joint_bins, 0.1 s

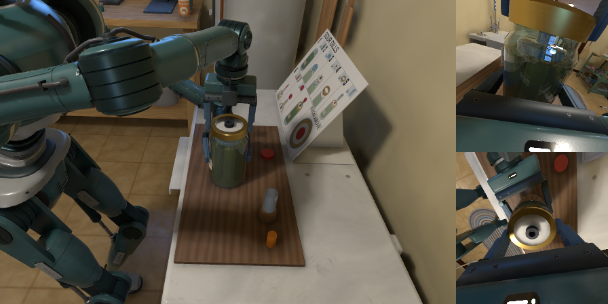R joints 107 10 -105 80 -71 82 159, 483 4 185, 0 0 -100, 100 -5 0, 89. L joints 37 33 -55 87 -46 43 -88, 484 -1 90, 12 -99 -9, -99 -12 1, 97. Torso joints 417. Base. Camera 483 -623 608, 0 78 -63, 100 3 4

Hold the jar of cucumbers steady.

128 128 128 128 128 128 129 229 128 128 128 128 128 128 128 202 128 128 128 128
